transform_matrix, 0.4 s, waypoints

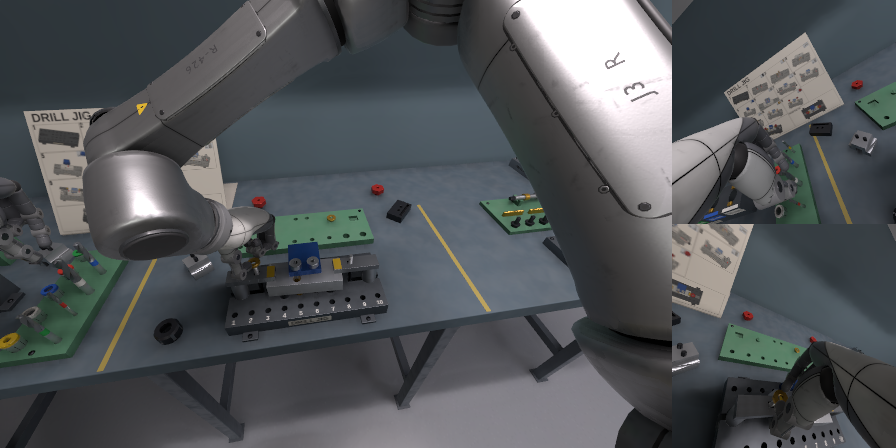R 449 86 120, 2 -2 -100, 87 -50 3, 6, tips 17 35 123, 18 67 124, 7 47 72, -11 45 64. L 461 380 192, 0 0 -100, -97 -23 0, 6, tips 16 -34 134, 17 -67 135, 7 -47 80, -11 -43 71. Base. Head -9 41. Camera 137 -10 464, 74 -12 -66, -16 -99 0
right matrix: 0.501 0.865 0.023 0.449 0.865 -0.501 -0.017 0.086 -0.004 0.028 -1.000 0.120; gripper: 0.006; thumb: 0.017 0.035 0.123; index: 0.018 0.067 0.124; middle: 0.007 0.047 0.072; ring: -0.011 0.045 0.064
left matrix: 0.228 -0.974 0.003 0.461 -0.974 -0.228 0.000 0.380 0.001 -0.003 -1.000 0.192; gripper: 0.006; thumb: 0.016 -0.034 0.134; index: 0.017 -0.067 0.135; middle: 0.007 -0.047 0.080; ring: -0.011 -0.043 0.071
base: 0.000 0.000 0.000
head: -0.157 0.716

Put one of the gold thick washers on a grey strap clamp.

right matrix: 0.504 0.864 0.022 0.451 0.864 -0.504 -0.015 0.084 -0.002 0.027 -1.000 0.112; gripper: 0.000; thumb: 0.018 0.039 0.121; index: 0.019 0.063 0.123; ring: -0.011 0.045 0.065
left matrix: 0.228 -0.974 0.003 0.462 -0.974 -0.228 -0.001 0.380 0.001 -0.003 -1.000 0.192; index: 0.016 -0.067 0.135
base: 0.001 0.000 0.000
head: -0.154 0.715
